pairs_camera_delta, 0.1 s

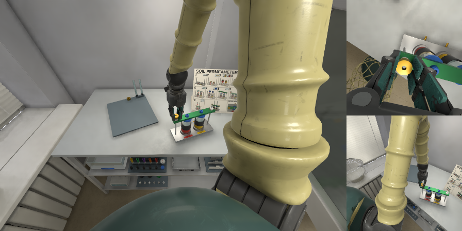R 14 -4 724, -1 70 71, 93 -25 26, 27. Head -39 45. Camera 705, 0 -70 -71

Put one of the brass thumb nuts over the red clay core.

position x=+0 y=-1 z=+0 rotation rx=+0.0 ry=+7.4 rz=+7.5 grip=-27 | head pan=+0.1 tilt=+0.0
